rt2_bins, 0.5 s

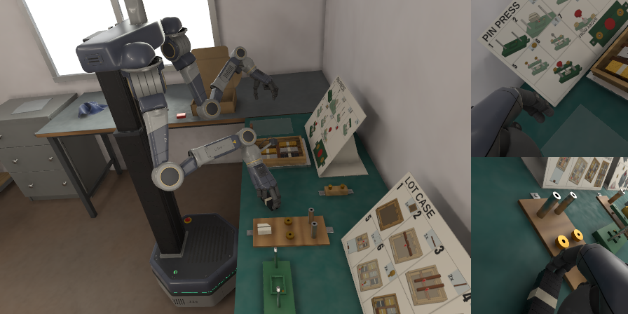R 438 -282 32, 1 -1 -100, 50 -87 2, 74, tips 15 4 124, 23 93 126, 7 93 125, -10 41 58, -21 40 53. L 451 287 180, 4 -1 -100, -96 29 -4, 73, tips 15 -3 125, 24 -91 126, 6 -91 125, -10 -40 66, -22 -39 60. Base. Camera 441 -1094 782, -11 82 -56, 99 5 -12

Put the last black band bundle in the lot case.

0 128 171 187 136 124 177 99 128 128 128 128 128 128 128 128 128 128 129 127 127 129 127 118 129 119 130 135 59 168 128 118 128 128 141 128 128 142 128 128 128 128 128 128 128 128 128 128
